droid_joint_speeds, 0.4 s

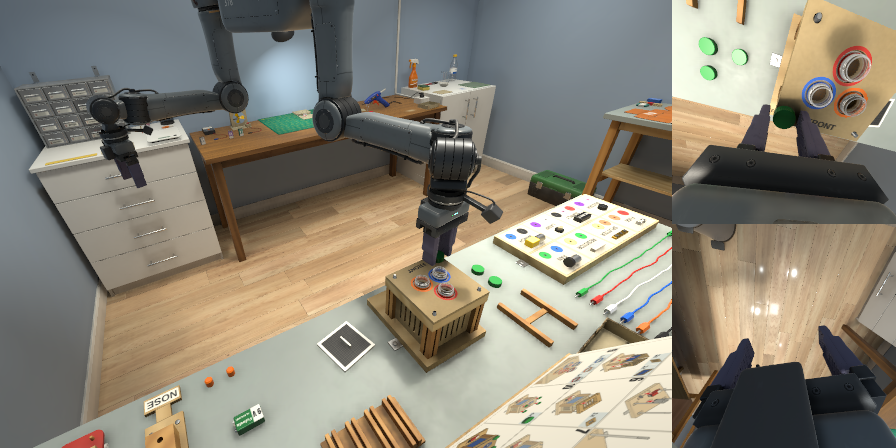R joints -5 -2 12 105 -5 -99 -8, 392 -314 173, 0 0 -100, 0 -100 0, 94. L joints 5 -4 91 96 -66 -96 -130, 138 573 137, 0 0 -100, 97 -25 0, 39. Torso joints 654. Base. Camera 664 773 565, -62 -57 -54, -65 76 -5

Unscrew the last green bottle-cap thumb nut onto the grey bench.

[0.00, 0.00, 0.00, 0.00, 0.00, 0.00, 0.00, 0.00, 0.00, 0.00, 0.00, 0.00, 0.00, 0.00, 0.00, 0.80, 0.000, 0.000, 0.000, 0.000]
